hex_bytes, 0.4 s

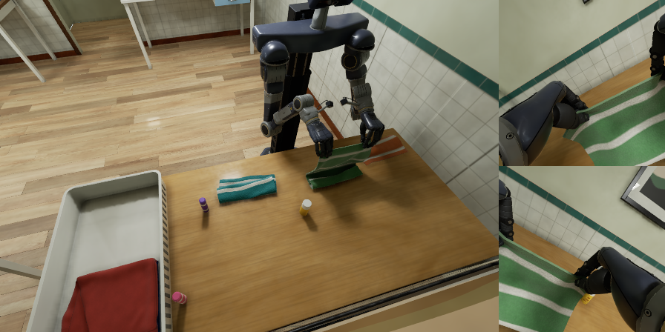R 322 722 600, 29 87 -41, 23 -47 -85, 0, tips 14 40 125, 23 51 126, 6 54 127, -12 47 122, -28 49 109. L 493 722 645, -5 87 -50, -23 47 85, 0, tips 14 -38 125, 21 -52 126, 2 -52 126, -13 -47 122, -28 -49 110. Base. Camera 1733, -1 80 59, 100 1 0

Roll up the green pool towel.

8068057E9800800800FF48008008008008008008008008008008008008008008008057F87E9800800800FFF800800800800800800800800800800800800800800800800800800
